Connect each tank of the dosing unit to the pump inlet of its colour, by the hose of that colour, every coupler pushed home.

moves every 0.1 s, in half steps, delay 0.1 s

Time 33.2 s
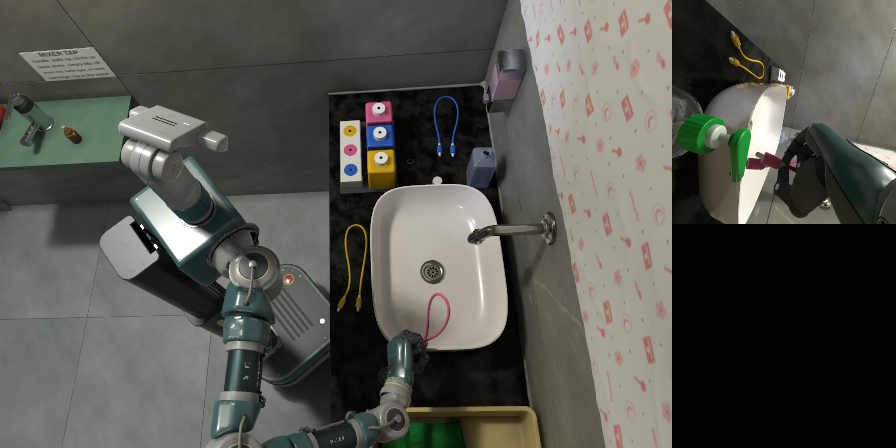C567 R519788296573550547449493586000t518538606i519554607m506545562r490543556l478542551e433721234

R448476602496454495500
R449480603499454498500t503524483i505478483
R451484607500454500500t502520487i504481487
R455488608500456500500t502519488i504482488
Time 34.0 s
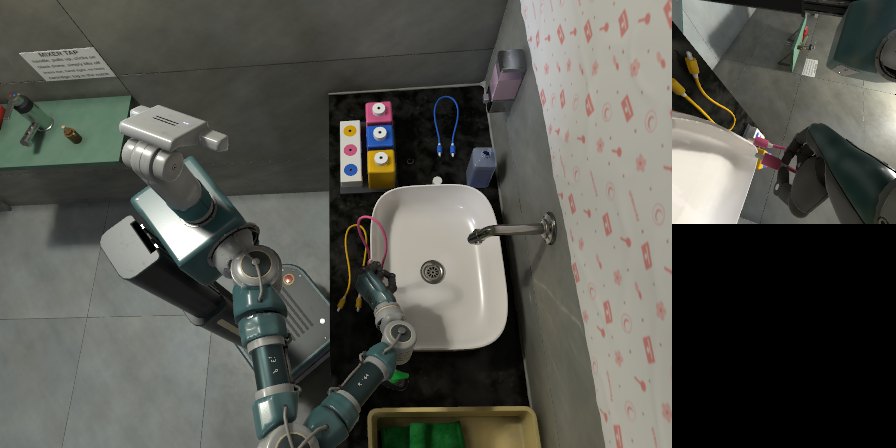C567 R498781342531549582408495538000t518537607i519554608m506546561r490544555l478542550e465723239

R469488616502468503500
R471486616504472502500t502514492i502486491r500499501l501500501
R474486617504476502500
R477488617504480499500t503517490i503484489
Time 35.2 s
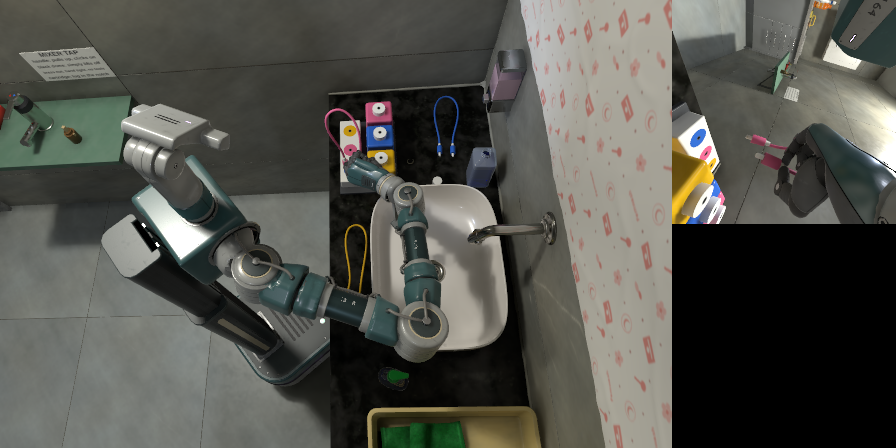C567 R490777417494536593401490498000t517538606i519553608m506546562r490543556l478542551e518742299

R515510617511500501500
R518510618511502501500
R518510618511502501500
R519510615510502500500
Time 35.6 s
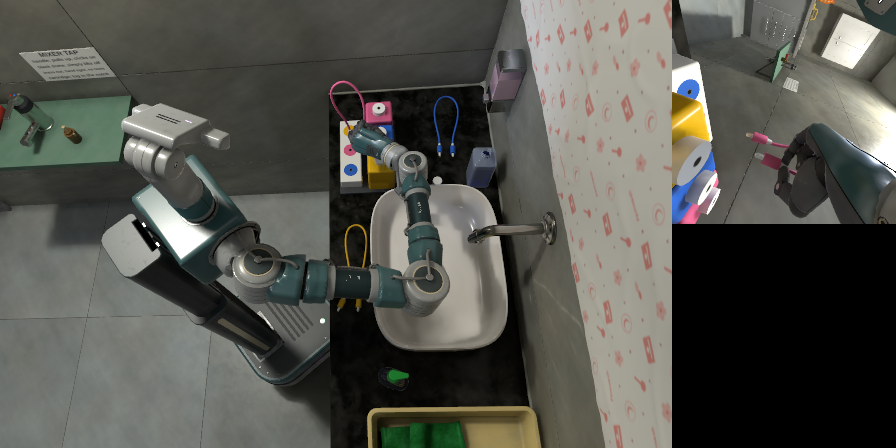C567 R493779442494528596401489497000t517538606i519553608m506546562r490543556l478542551e519750322

R516510602
R515506585503502498500
R512502561
R506500541500502497500
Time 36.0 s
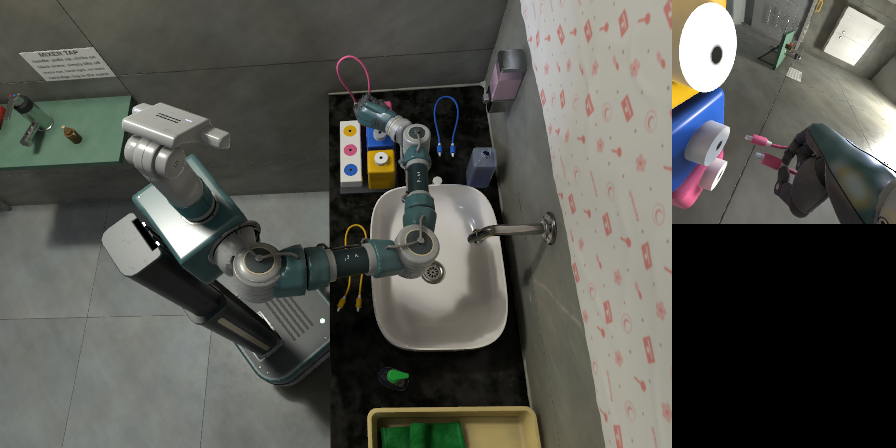C567 R497780463494525597401489497000t517538606i519553608m506546562r490543556l478542551e515753341

R503498520t504524483i505478482
Rt503520487i504481486m500500499r499501499l500500499
R497500500t502516491i503485490m500500498r499501498l500501499
R497500500t502513493i503488492m500500499
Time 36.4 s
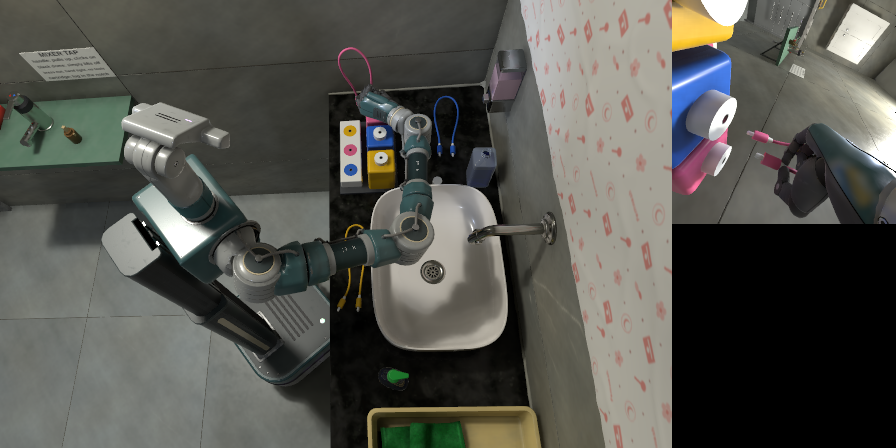C567 R498780467495525597401490497000t517538606i519553608m506546562r490543556l478542551e514753343

hold
Ri503487492m500500501r500500501l500499501
hold
R500502500
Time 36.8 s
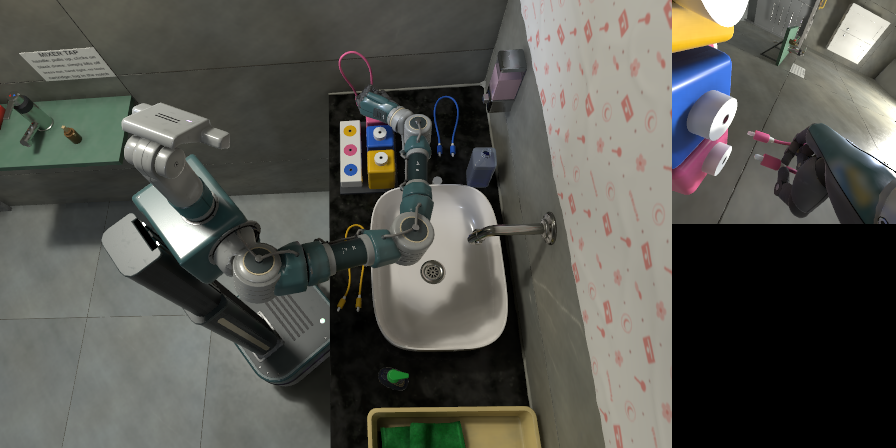C567 R498780467495525597401490497000t517537607i519553609m506546562r489544555l477542550e514753343

R509512505
R517520509
R516526510
R511526507
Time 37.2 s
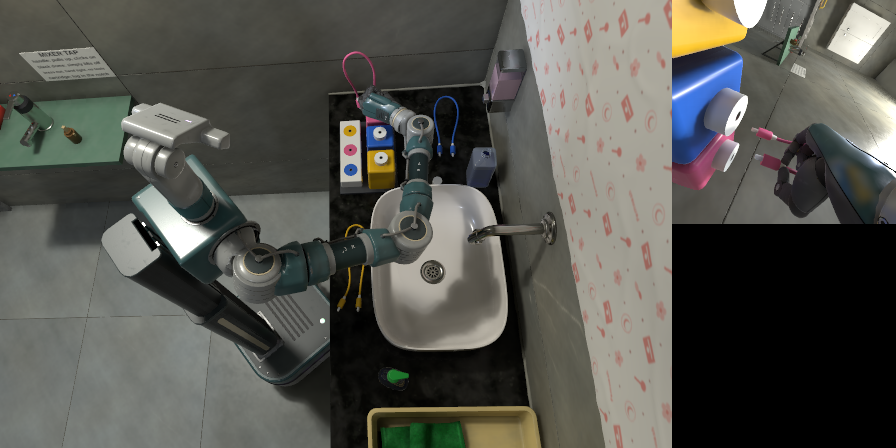C567 R501784468495525597401490497000t517537607i519553609m506546562r489544556l477542551e513755346

R502522503
R498514501
R497506500
hold
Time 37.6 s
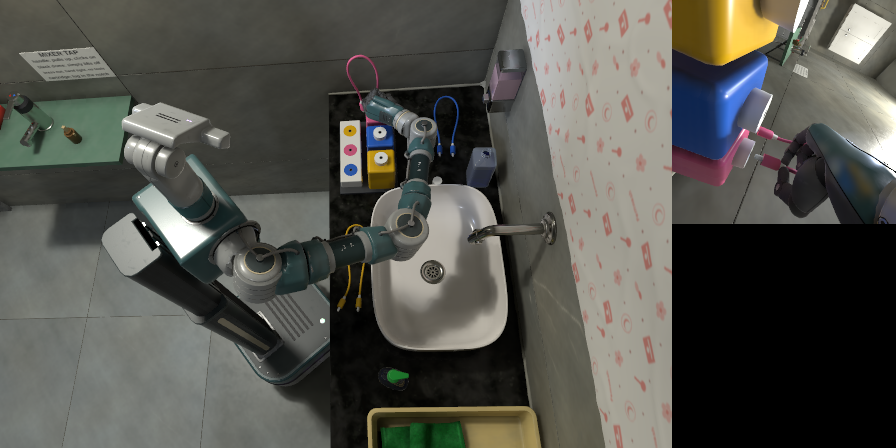C567 R502788469495525597401490497000t517537607i519553609m506546562r489544556l477542551e511757347

hold
hold
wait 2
R499500498
hold
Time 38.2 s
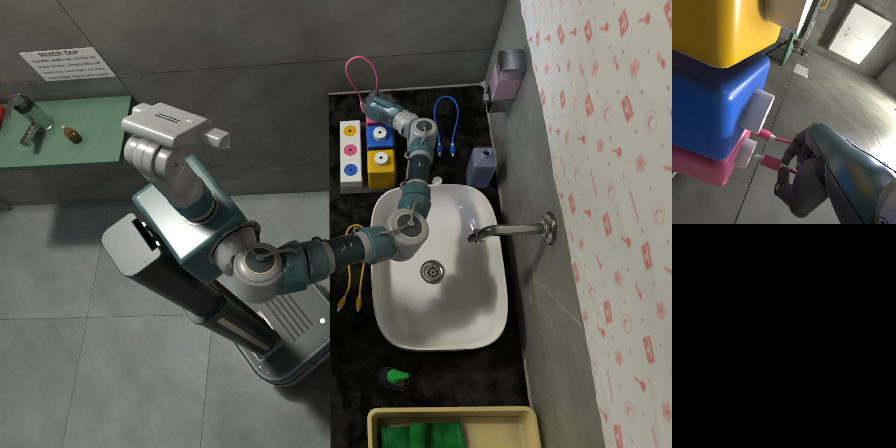C567 R502788469495525597401490497000t517537607i519553609m506546562r489544556l477542551e512757347

hold
hold
R496502501
R494504502
R494508502
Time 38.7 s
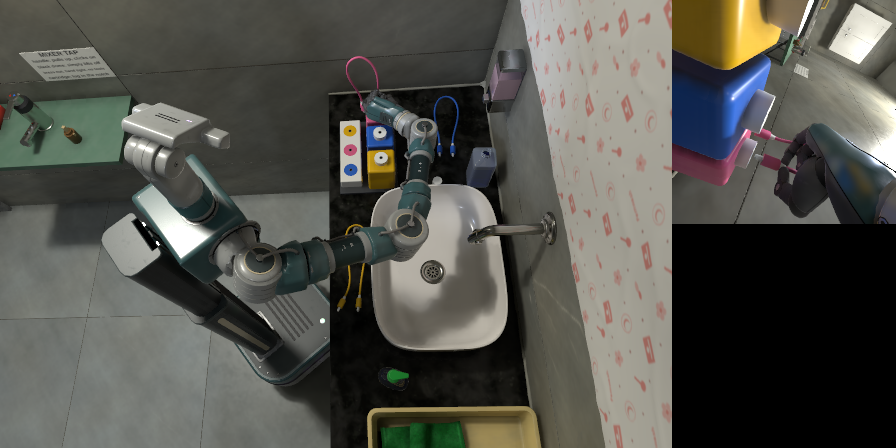C567 R502788469495525597401490497000t517537607i519553609m506546562r489544556l477542551e511757347

R497508500500500497500
R499508496499500488500
R499506493495500481500
R501512494495500484500
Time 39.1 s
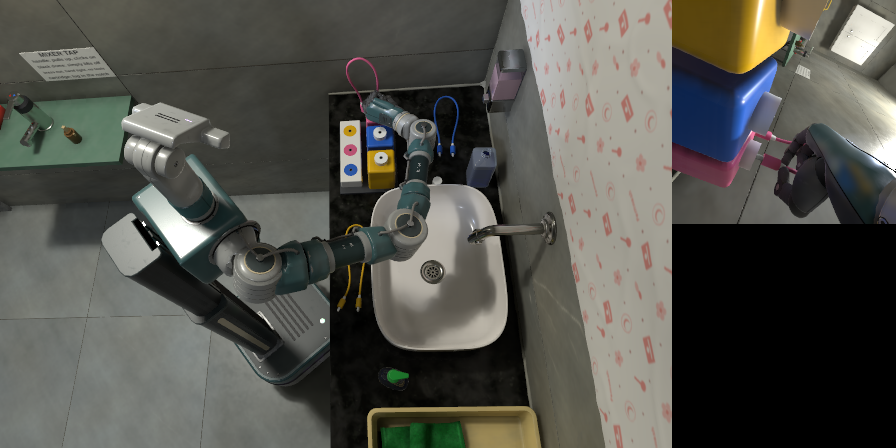C567 R502790468496525597400495497000t517537607i519554609m506546562r489544556l477542551e512756347

R500520497t503516490i504485489m500500501l501500500
R500526500t503519488i504483487
R500530500t504521486i505481485
R500530500t504523484i505479483
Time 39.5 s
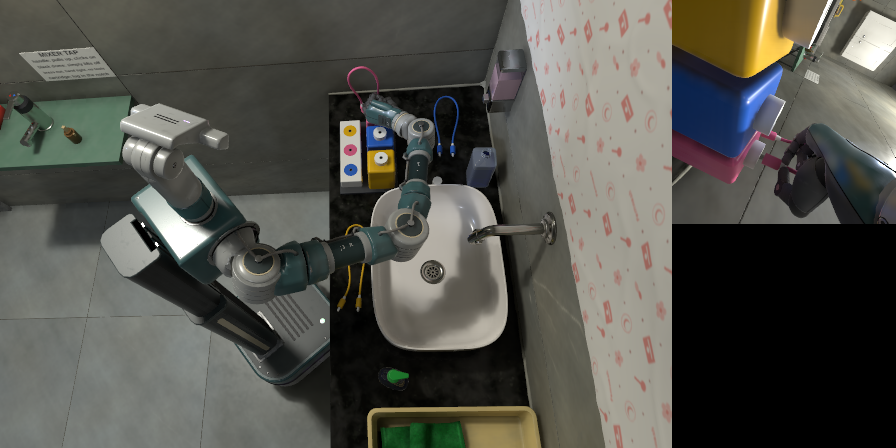C567 R502791468497527596400500497000t517538606i519554608m506545563r489544556l478542551e512756347

R502532499t505525482i506477481
Rt505526481i506476480
hold
hold
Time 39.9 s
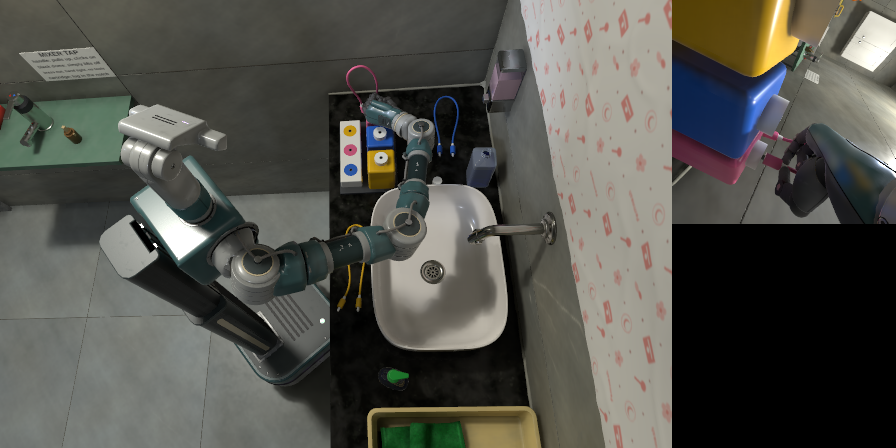C567 R502792468497526596400500497000t516538606i519554608m506546563r490544556l478542551e511756348

hold
R505532494
R508536491
R509538493e496508495
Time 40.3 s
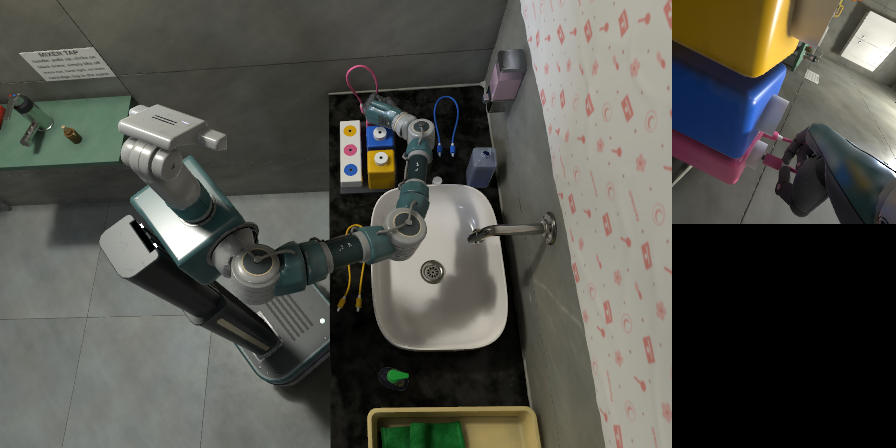C567 R502792468497526596400500497000t516539607i519555609m506546563r489544556l478542551e511756348

R508540494
hold
hold
R500518497t505524482
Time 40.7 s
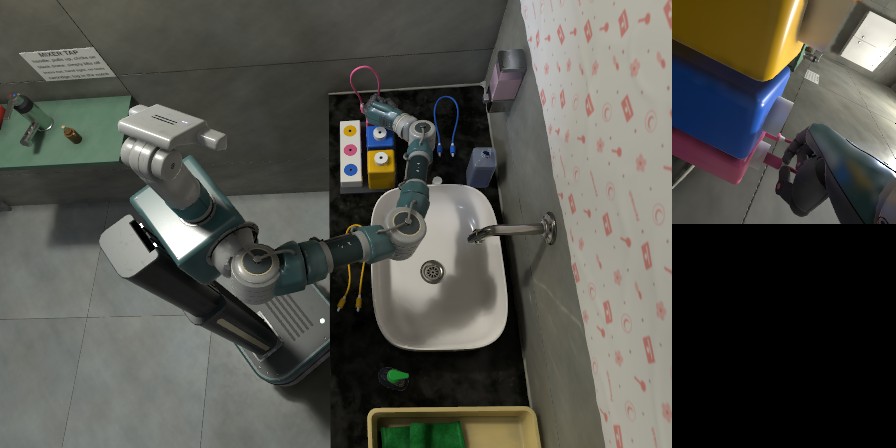C567 R503793468497526597400500497000t516539607i519555609m506546563r490544556l478542551e511756348

R496506498t505522484i506477483
R494500499t505520485i505478484
R494496499t504519486i505480485
R496496498t504519487i504480486
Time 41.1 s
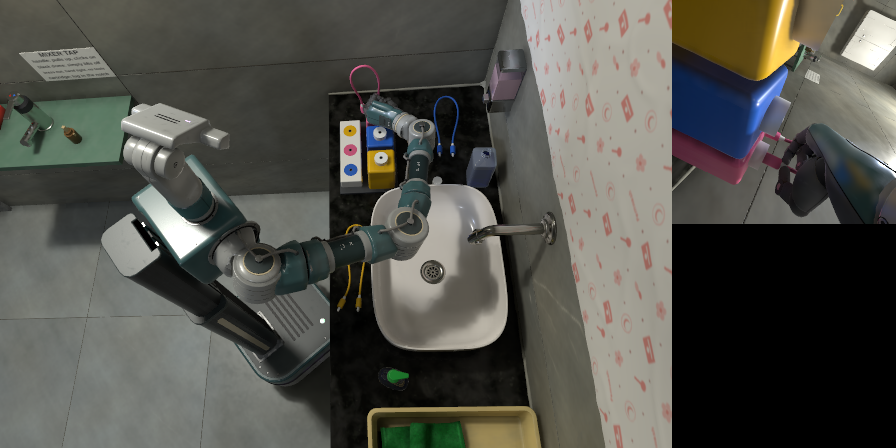C567 R503792468498528596400500497000t516539607i519554609m506546563r490544556l478542551e512755347

R496496498t504518488i504481487
R496496498502500499500
Ri504482487
Rt504517489r500499500
